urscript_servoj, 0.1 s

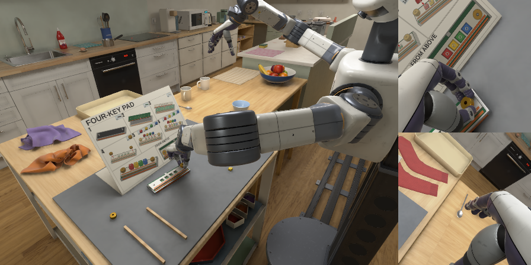R joints 108 29 -76 86 -107 94 -125, 615 -108 402, 0 0 -100, 100 0 0, 96, tips 15 -12 123, 21 106 124, 4 106 125, -13 107 122, -28 104 102. L joints 108 60 -135 104 72 -24 29, 557 290 47, 0 0 -100, -89 45 0, 11, tips 16 -34 123, 24 -59 124, 6 -62 125, -10 -43 56, -22 -42 51. Torso joints 623. Base. Camera 99 828 633, 49 -70 -53, -83 -56 -3
servoj([1.8879, 0.5055, -1.3201, 1.5059, -1.8629, 1.6355, -2.1869]) # right
rq_move(0) # right
set_thumb([0.015, -0.012, 0.123]) # right
set_index([0.021, 0.106, 0.124]) # right
set_middle([0.004, 0.106, 0.125]) # right
set_ring([-0.013, 0.107, 0.122]) # right
set_little([-0.028, 0.104, 0.102]) # right
servoj([1.8805, 1.0476, -2.3594, 1.8173, 1.2611, -0.4263, 0.5049]) # left
rq_move(226) # left
set_thumb([0.016, -0.034, 0.123]) # left
set_index([0.024, -0.059, 0.124]) # left
set_middle([0.006, -0.062, 0.125]) # left
set_ring([-0.010, -0.043, 0.056]) # left
set_little([-0.022, -0.042, 0.051]) # left
set_torso([0.623])
set_base([0.000, 0.000, 0.0000])

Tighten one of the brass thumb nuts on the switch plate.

servoj([1.8772, 1.0532, -2.3499, 1.8220, 1.2270, -0.4420, 0.5533]) # left
rq_move(255) # left
set_thumb([0.016, -0.035, 0.123]) # left
set_index([0.025, -0.059, 0.124]) # left
set_middle([0.005, -0.062, 0.125]) # left
set_ring([-0.010, -0.044, 0.056]) # left
set_little([-0.021, -0.041, 0.051]) # left
set_base([0.000, 0.000, -0.0001])
